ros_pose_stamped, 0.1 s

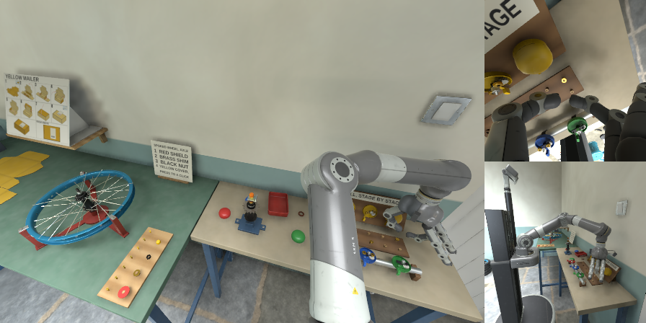R 546 -323 77, -6 -6 -100, -61 -78 8, 13, tips 0 -20 158, 30 125 157, 0 17 160, -30 124 157. Base. Camera 24 175 734, 76 17 -62, 22 -98 0
pose: {position: {x: 0.5456, y: -0.3233, z: 0.0767}, orientation: {x: 0.944, y: -0.326, z: -0.019, w: 0.037}}
gripper: {position: 0.0134}
thumb: {thumb_x: 0.0000, thumb_y: -0.0198, thumb_z: 0.1584}
index: {index_x: 0.0303, index_y: 0.1247, index_z: 0.1570}
middle: {middle_x: 0.0000, middle_y: 0.0169, middle_z: 0.1602}
ring: {ring_x: -0.0303, ring_y: 0.1244, ring_z: 0.1573}
base: {forward: 0.0000, left: 0.0000, turn_left: 0.000}

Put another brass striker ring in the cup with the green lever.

pose: {position: {x: 0.5535, y: -0.3323, z: 0.0598}, orientation: {x: 0.956, y: -0.292, z: -0.011, w: 0.041}}
gripper: {position: 0.0135}
thumb: {thumb_x: 0.0000, thumb_y: -0.0201, thumb_z: 0.1583}
index: {index_x: 0.0303, index_y: 0.1242, index_z: 0.1575}
middle: {middle_x: 0.0000, middle_y: 0.0162, middle_z: 0.1601}
ring: {ring_x: -0.0303, ring_y: 0.1241, ring_z: 0.1578}
